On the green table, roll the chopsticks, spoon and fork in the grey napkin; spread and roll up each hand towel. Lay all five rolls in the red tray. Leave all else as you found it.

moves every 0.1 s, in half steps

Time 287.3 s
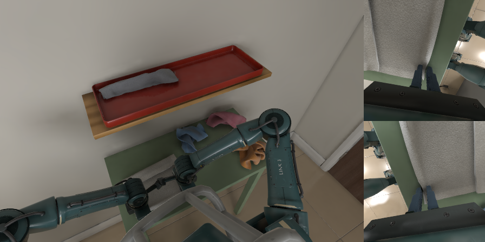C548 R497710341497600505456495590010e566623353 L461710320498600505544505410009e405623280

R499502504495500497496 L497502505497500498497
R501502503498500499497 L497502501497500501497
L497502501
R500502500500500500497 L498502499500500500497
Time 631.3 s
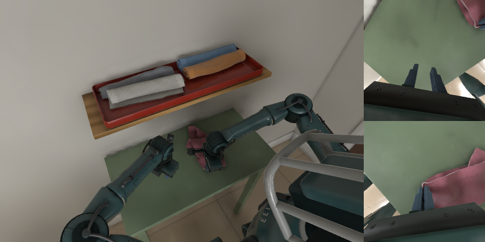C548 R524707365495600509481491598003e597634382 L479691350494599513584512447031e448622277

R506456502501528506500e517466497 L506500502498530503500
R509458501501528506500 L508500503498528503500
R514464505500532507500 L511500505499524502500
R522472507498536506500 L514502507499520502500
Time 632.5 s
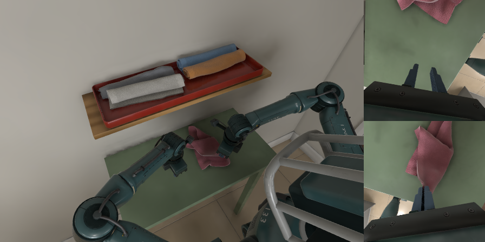C548 R538689370488599512556497583003e616622382 L490692355497599512554512417031e451622286

R530496513496532502500 L531506514498508499500
R530496513498532503500 L531506514499510497500
R530496513497534505500 L531508514499510497500
R529496515495534504500 L531508514498508499500
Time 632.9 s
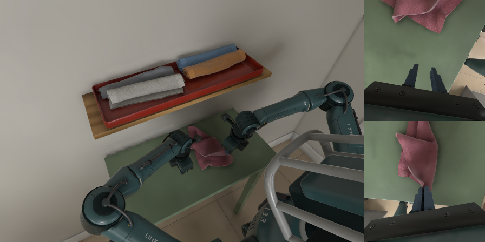C548 R544688373488599512575501566003e623622383 L497694358499599511548510413031e454621292

R530496513496532502500 L531506514498510499500
R530494513498532503500e531494494 L533506513499510497500
R530494513497534505500e534492492 L531506514501510498500
R528496512495534504500 L531508514500508500500
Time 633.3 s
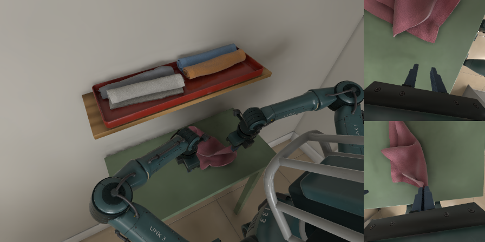C548 R550687376488599512587504549003e630621381 L503695360500599511542509410031e457622298

R525502513495534504500 L531510514498506499500e518498527
R522506510496534502500 L533512513498506499500e520498528
R522508510496534502500 L531514514498506499500
R522508510496534502500 L531514514498504499500
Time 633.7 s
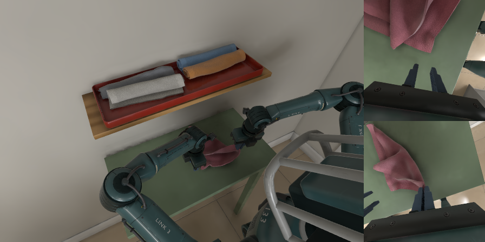C548 R556688379489599512597508522003e635621381 L511698364501600509538508408031e461622304

R521510512496534502500 L531514514498504499500
R522508510496534502500 L533514513498504499500
R522508510496534502500 L531514514498504499500
R520508509496532502500 L530512513498504499500
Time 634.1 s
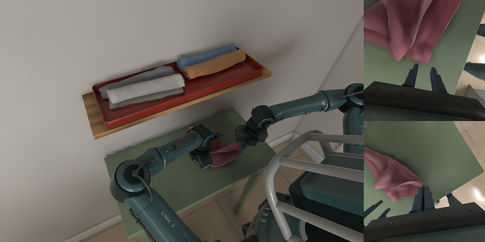C548 R560690381490599511599510497003e640623380 L518701367502600507535506407031e465624310

R513506506497520501500 L519508508
L506502502500502500500
R500500500500502500500
hold
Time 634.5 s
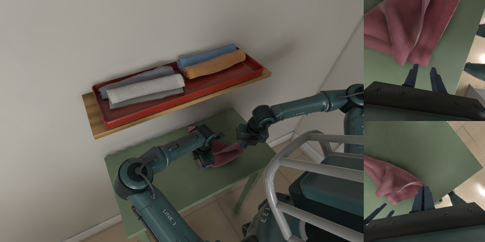C548 R561691381491599511599510490003e641623380 L519701367503600507534506406031e467625312

hold
L501512503499500502500
L502524504496500502500e513504513
L505530503495500504500
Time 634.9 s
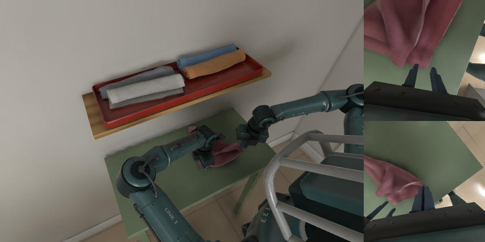C548 R561691381491599511599510490003e641623380 L519704368502600506534505406031e468626313

L505528503
L502522501498500503500
L500516500
L500510500499500502500
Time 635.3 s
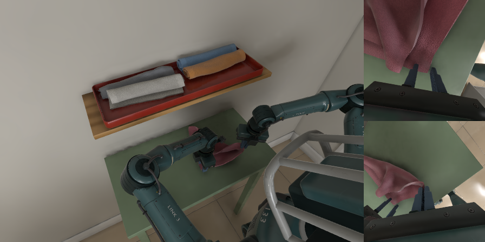C548 R561691381491599511599510490003e641623380 L520709368499600504534504406031e470628316

L500510500499498502495
L499506502
L498504503499500502490
hold
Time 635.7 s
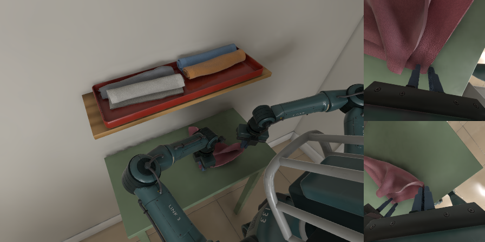C548 R561691381491599511599510490003e641623380 L520710369498600503534504406021e471628317

L501504503500500500492
L499502504
L499504502
L499504502
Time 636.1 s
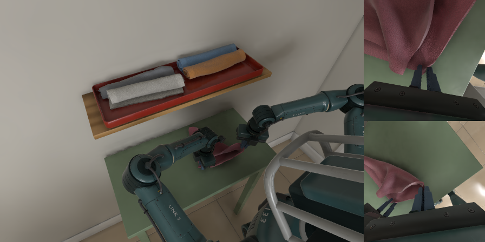C548 R561691381491599511599510490003e641623380 L520710369498600504535504406013e471629317

hold
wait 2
L499504502498500499496
L497502505497500498500
L498502503497500498496
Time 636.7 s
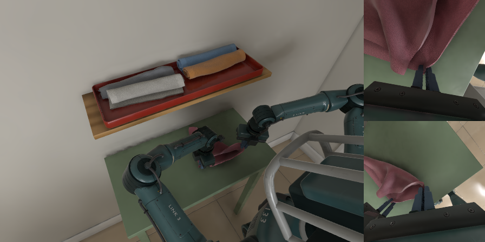C548 R561691381491599511599510490003e641623380 L519710370499600503534503406008e471629317

L499504502497500501497
L500504500
L501504498500502500497
hold
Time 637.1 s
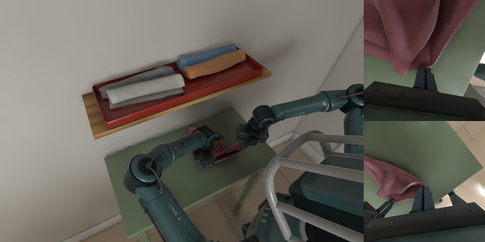C548 R561691381491599511599510490003e641623380 L519710370499600502534502406004e471629317

hold
L500504500498500499504
hold
hold
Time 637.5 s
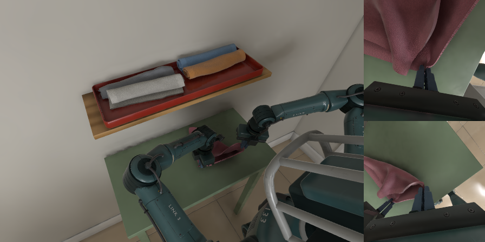C548 R561691381491599511599510490003e641623380 L519710370500600502534502406004e471629317

L501504498500500500500
hold
R500498500500502500500 L501492496500500500500
R500492500499506502500 L500470490504498501500
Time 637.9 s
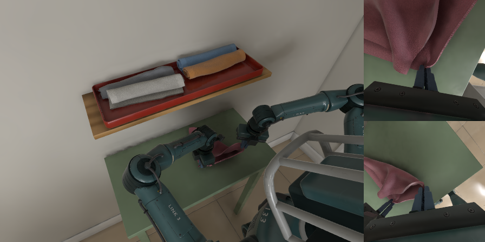C548 R561690381491599511599510489003e641623380 L519708370499600502534502406004e471629317

R499488497499510502500 L500448486507498500500
R501486498499512502500 L501440484507498500500e491460474
R499480494499512502500 L498436482507498500500e491454470
R497462491501514503500 L495424475511496502500
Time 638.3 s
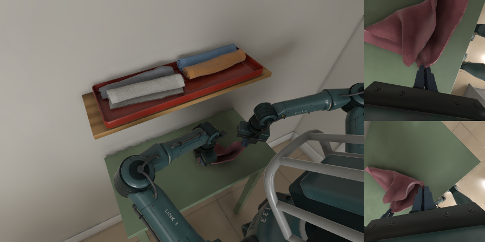C548 R561687381490599511598512482003e642622379 L519697366499600508536508407004e468621311

R495448487503514502500 L494416467513496502500
R493444485503514502500 L493412464514496500500
R490444486502514504500e494466484 L489418466512496501500
R486444481502512504500 L485426468508496503500
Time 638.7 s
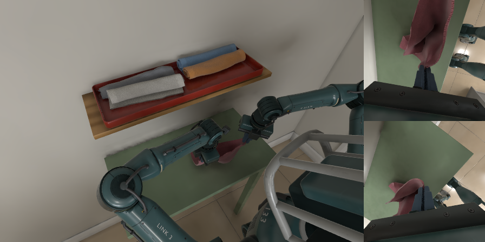C548 R560676378489598514595514472003e641615377 L517679359497598518539517409004e464612299

R484442477502512504500 L484432467506498502500e489470449
R483442476502512504500 L482434466504498501500e489474449
R483442476502510504500 L482436466503496502500e489478452
R483442476502510504500 L481436468503496502500e490482454
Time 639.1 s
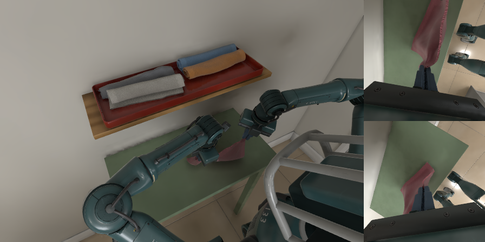C548 R556661372487598517592518464003e638608373 L513663351495597522541522411004e461606288

R481446478502510504500 L482440470e492486456
R480454479502508501500 L479450474502498501500
R479460478500506500500 L478460475
R479462478499506502500 L477462477500498500500
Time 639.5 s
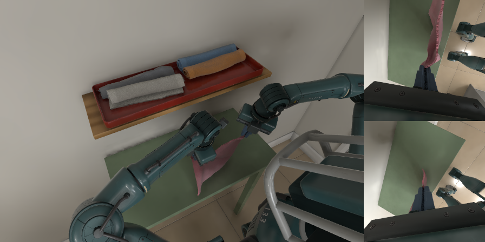C548 R551651367487597519589519459003e634602370 L509652345494597523541523412004e459605280

R480464479499506502500 L477462477
R480464479499506502500 L477462477499498502500
R479464478499506502500 L477462477
R479464478499506502500 L478462475
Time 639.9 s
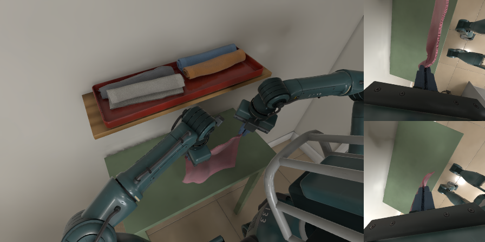C548 R547644362487597518587520455003e629598367 L504644340494597522542523412004e457605274

R482470483 L482468480500498500500
R491484492
L498498499
R502502501500502500500
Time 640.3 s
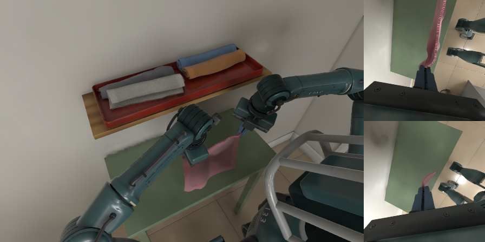C548 R545640361487597518587520454003e626596366 L502641338493597522543523412004e457605271

hold
L500500500
hold
hold
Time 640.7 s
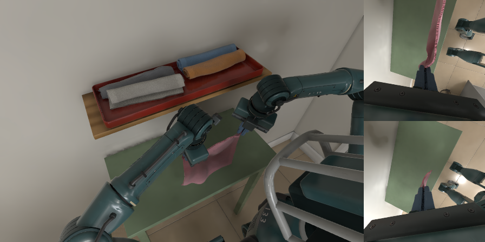C548 R545641361487597519586520454003e626596366 L502641338493597522543523412004e457605271

hold
hold
hold
hold
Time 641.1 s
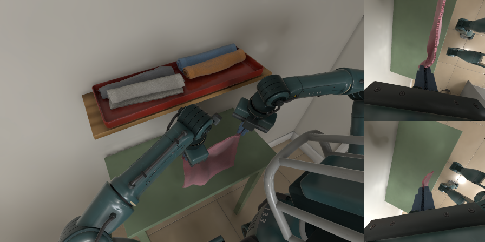C548 R545641361487597519586520454003e626596366 L502641338494597522543523412004e457605271

hold
hold
hold
hold
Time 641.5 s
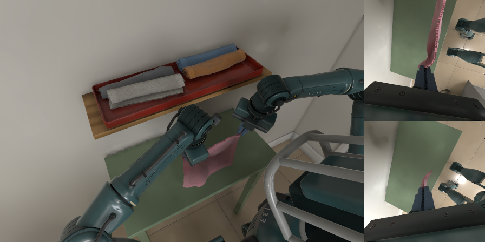C548 R545641361487597519586520454003e626596366 L502641338493597522543523412004e457605271

hold
hold
hold
hold
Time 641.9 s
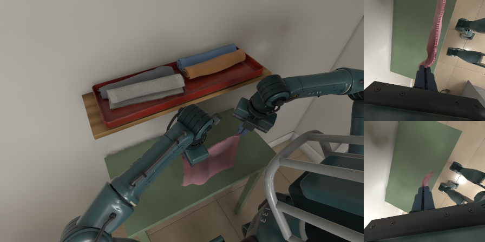C548 R545641361487597519586520454003e626596366 L502641338494597522543523412004e457605271

hold
hold
hold
hold
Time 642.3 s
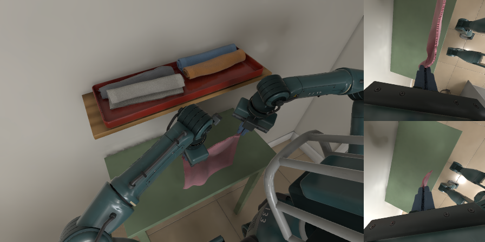C548 R545641361487597519586520454003e626596366 L502641338494597522543523412004e457605271

hold
hold
hold
hold
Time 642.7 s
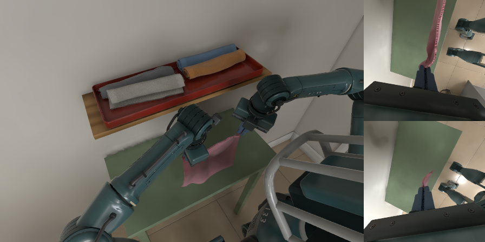C548 R545641361487597519586520454003e626596366 L502641338494597522543523412004e457605271

hold
hold
hold
hold
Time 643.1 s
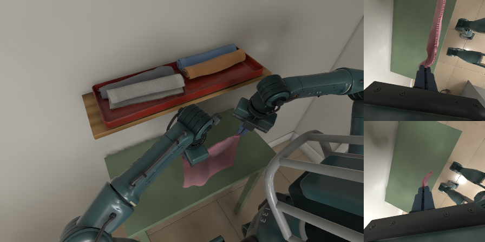C548 R545641361487597519586520454003e626596366 L502641338494597522543523412004e457605271

hold
hold
hold
hold
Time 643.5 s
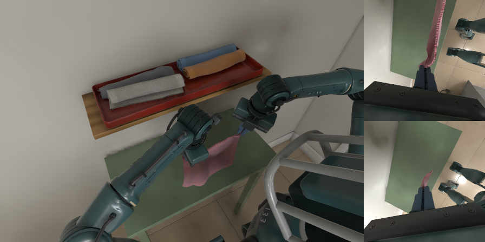C548 R545641361487597519586520454003e626596366 L502641338494597522543523412004e457605271

hold
hold
hold
hold
hold
